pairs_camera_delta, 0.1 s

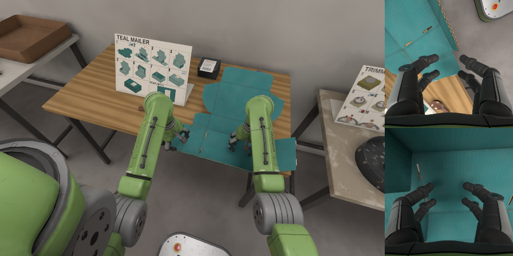R 216 88 785, -1 60 80, -95 -26 19, 56, tips 19 -36 146, 18 36 146, -18 36 147, -18 -36 146. L -65 56 756, 15 48 86, -72 65 -24, 40, tips 18 28 147, 18 -28 147, -18 -28 147, -18 28 147. Base. Camera 1503, 0 -60 -80

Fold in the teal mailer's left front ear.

R: position x=+0 y=+16 z=+22 rotation rx=+0.3 ry=-0.3 rz=-0.7 grip=+1 thumb thumb_x=+0 thumb_y=+0 thumb_z=+0 middle middle_x=+0 middle_y=+1 middle_z=+0 ring ring_x=+0 ring_y=+0 ring_z=+0 | L: position x=+0 y=+0 z=+0 grip=+1 thumb thumb_x=+0 thumb_y=+0 thumb_z=+0 index index_x=+0 index_y=-1 index_z=+0 middle middle_x=+0 middle_y=+0 middle_z=+0 ring ring_x=+0 ring_y=+0 ring_z=+0 | base forward=+0 left=+0 turn_left=+0.0
